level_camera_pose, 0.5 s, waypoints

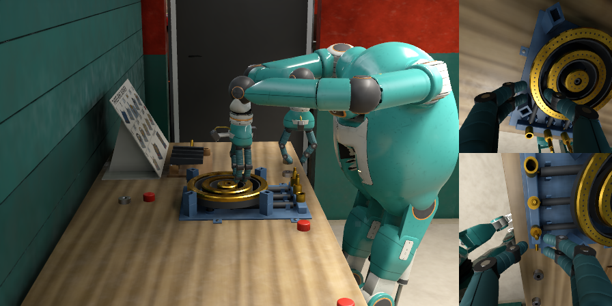R 199 513 1707, -4 100 1, -100 -4 -1, 24, tips 0 -21 146, 12 20 146, -12 19 147. L 23 506 1530, -4 100 7, -27 -8 96, 26, tips 0 22 145, 12 -21 147, -12 -21 146. Base. Camera 628, 0 28 96, 100 0 0
R550628677496600501400496499024t500500500i500500500m500500500 L506626633496600507473492596026t500500500i500500500m500500500 B500500500

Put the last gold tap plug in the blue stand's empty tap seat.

L506627633496600507473492596026t500500501i500500501m500499500 B506476442
